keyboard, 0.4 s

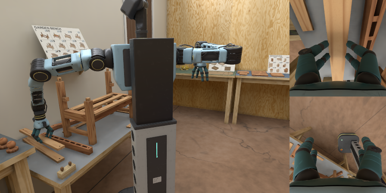R 387 237 1297, 0 100 0, 28 0 -96, 112, tips 19 -66 131, 19 66 131, -19 66 131, -19 -66 131. L -655 555 1046, -1 100 -2, 56 2 83, 38, tips 19 27 130, 19 -28 131, -19 -27 130, -19 27 131. Base. Camera 648, -1 27 96, 100 3 0

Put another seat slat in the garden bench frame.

L> d6 r102 w35 k6 q13 j3 x14
